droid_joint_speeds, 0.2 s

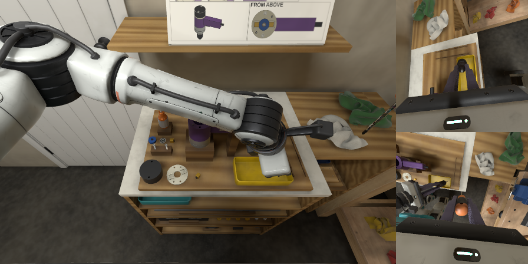R joints 127 64 -96 96 110 -115 -145, 403 -373 391, 0 0 -100, 0 -100 0, 33. L joints 92 -4 -103 98 65 -53 22, 387 -213 143, 25 -48 -84, -97 -6 -25, 19. Torso joints 400. Base. Head 0 52. Camera 145 0 562, 62 0 -79, 0 -100 0

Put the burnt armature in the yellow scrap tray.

[0.00, 0.00, 0.00, 0.00, 0.00, 0.00, 0.00, 1.00, -0.15, -0.02, -0.11, -0.05, -0.19, 0.07, 0.06, 1.00, 0.000, 0.000, 0.000, 0.00, 0.00, 0.00]
